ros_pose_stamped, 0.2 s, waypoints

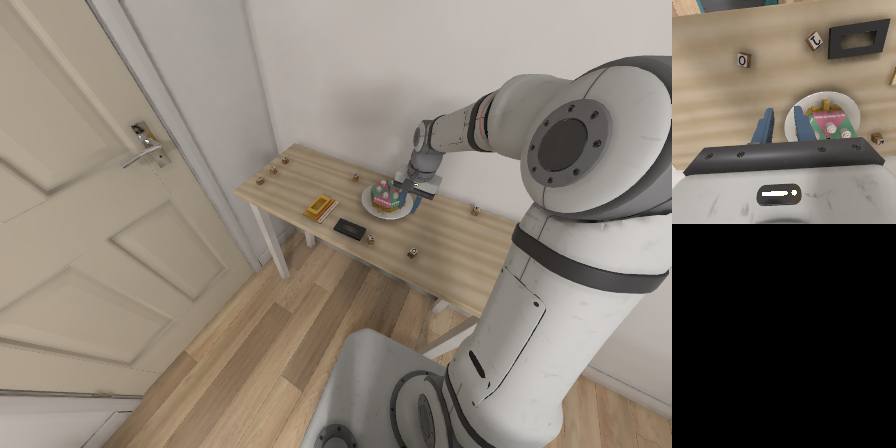R 500 201 918, 0 1 -100, 7 100 1, 28. Base. Camera -9 184 1408, 56 28 -78, 45 -89 0
pose: {position: {x: 0.4999, y: 0.2012, z: 0.9184}, orientation: {x: 0.035, y: 0.999, z: 0.005, w: 0.001}}
gripper: {position: 0.0283}
base: {forward: 0.0000, left: 0.0000, turn_left: 0.000}

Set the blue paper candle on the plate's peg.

pose: {position: {x: 0.4820, y: 0.1485, z: 0.9210}, orientation: {x: 0.035, y: 0.999, z: 0.005, w: 0.004}}
base: {forward: -0.0002, left: 0.0000, turn_left: 0.000}
